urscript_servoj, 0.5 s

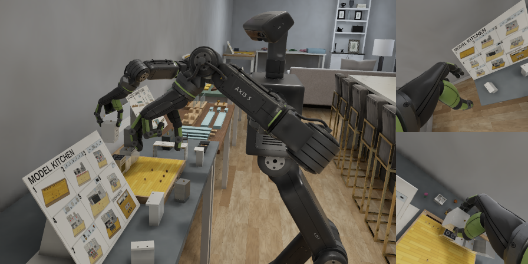R joints 100 7 -91 71 66 -77 66, 602 37 228, 0 0 -100, 100 2 0, 45, tips 15 16 124, 23 76 125, 6 76 125, -10 42 56, -22 42 51. L joints 95 109 -58 117 93 -89 18, 300 500 316, -1 0 -100, -98 -17 1, 73, tips 15 -3 125, 24 -91 126, 7 -91 125, -10 -40 66, -21 -39 60. Torso joints 456. Base. Camera 90 1333 598, 13 -95 -28, -99 -15 4
servoj([1.7525, 0.1257, -1.5898, 1.2475, 1.1563, -1.3437, 1.1571]) # right
rq_move(137) # right
set_thumb([0.015, 0.016, 0.124]) # right
set_index([0.023, 0.076, 0.125]) # right
set_middle([0.006, 0.076, 0.125]) # right
set_ring([-0.010, 0.042, 0.056]) # right
set_little([-0.022, 0.042, 0.051]) # right
servoj([1.6653, 1.8976, -1.0195, 2.0341, 1.6276, -1.5491, 0.3205]) # left
rq_move(60) # left
set_thumb([0.015, -0.003, 0.125]) # left
set_index([0.024, -0.091, 0.126]) # left
set_middle([0.007, -0.091, 0.125]) # left
set_ring([-0.010, -0.040, 0.066]) # left
set_little([-0.021, -0.039, 0.060]) # left
set_torso([0.456])
set_base([0.000, 0.000, 0.0000])

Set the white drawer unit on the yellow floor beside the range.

servoj([1.6048, 0.0777, -1.6686, 1.2400, 1.0138, -1.2528, 1.2863]) # right
rq_move(175) # right
set_thumb([0.015, 0.038, 0.119]) # right
set_index([0.022, 0.064, 0.123]) # right
set_middle([0.005, 0.064, 0.122]) # right
set_ring([-0.010, 0.043, 0.056]) # right
set_little([-0.021, 0.041, 0.051]) # right
servoj([1.6654, 1.8970, -1.0185, 2.0342, 1.6282, -1.5498, 0.3209]) # left
rq_move(61) # left
set_middle([0.006, -0.091, 0.125]) # left
set_base([0.000, 0.000, 0.0001])
